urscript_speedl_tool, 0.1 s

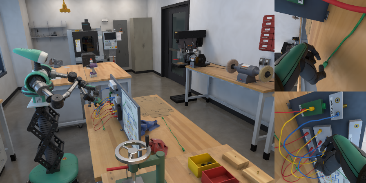R -421 618 1759, 34 79 -52, 84 0 54, 7, tips 18 31 107, 18 63 108, 6 44 74, -10 40 66, -21 39 60. L -459 829 2065, -6 80 59, -98 6 -19, 7, tips 18 -31 106, 18 -63 108, 7 -43 74, -10 -40 66, -21 -39 60. Base. Camera 854, -1 31 95, 100 4 0

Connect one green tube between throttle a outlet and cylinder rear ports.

speedl(in_tool([0.000, 0.000, 0.000, 0.00, 0.00, 0.00]), a=5) # right
rq_move(236) # right
set_thumb([0.000, 0.000, 0.000]) # right
set_index([0.000, 0.000, 0.000]) # right
set_middle([0.000, 0.000, 0.000]) # right
set_ring([0.000, 0.000, 0.000]) # right
set_little([0.000, 0.000, 0.000]) # right
speedl(in_tool([0.037, 0.002, 0.043, 0.00, 0.00, 0.00]), a=5) # left
rq_move(243) # left
set_thumb([-0.003, -0.034, -0.005]) # left
set_index([0.000, 0.028, 0.000]) # left
set_middle([0.000, 0.000, 0.000]) # left
set_ring([0.000, 0.000, 0.000]) # left
set_little([0.000, 0.000, 0.000]) # left
set_base([0.000, 0.000, 0.00])
